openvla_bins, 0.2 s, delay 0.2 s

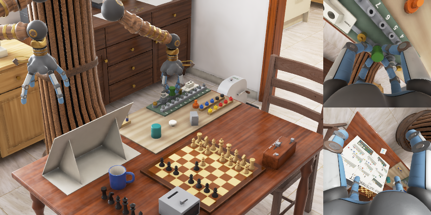R -503 -69 2060, 1 87 50, 70 -36 62, 195, tips 0 -110 179, 109 0 179, 0 109 179, -109 0 179. L 59 -105 2645, 0 87 49, 73 33 -59, 45, tips 0 32 179, 32 0 179, 0 -32 179, -32 0 179. Base. Camera 2042, -1 -87 -49

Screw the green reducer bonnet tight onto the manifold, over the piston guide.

128 128 128 128 128 128 255 128 128 128 128 128 128 128 128 128 128 128 128 128 128 128 127 70 96 58 128 128 128 128 128 128 128 128 128 128 128 128 128 128 128
